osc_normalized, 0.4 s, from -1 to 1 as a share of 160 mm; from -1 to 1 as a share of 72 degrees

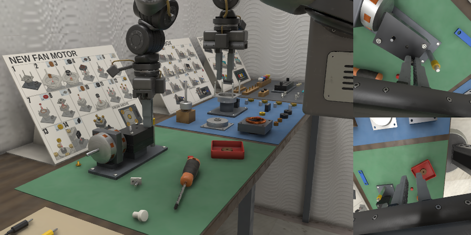R 391 -186 197, 0 0 -100, -100 -7 0, 18. L 532 -12 93, 0 0 -100, 33 -94 0, 7. Base. Camera 57 739 345, 45 -85 -26, -89 -46 -1

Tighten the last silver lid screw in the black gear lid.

[0.000, 0.000, 0.000, 0.000, 0.000, 0.000, 0.68, 0.001, -0.002, -0.001, 0.000, 0.001, -0.010, 1.00, 0.000, 0.000, 0.000]
